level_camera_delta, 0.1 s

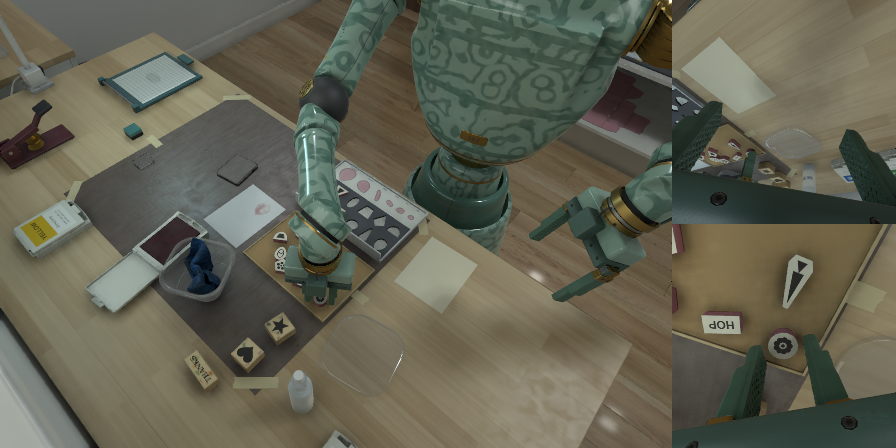R -14 722 382, -1 100 -1, 99 1 -13, 33. L 344 577 366, -41 91 -2, 5 0 -100, 100. Base. Camera 753, 2 80 60, 100 -2 0

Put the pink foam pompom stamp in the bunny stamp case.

R500506501500501500500 L500500500 B500500500
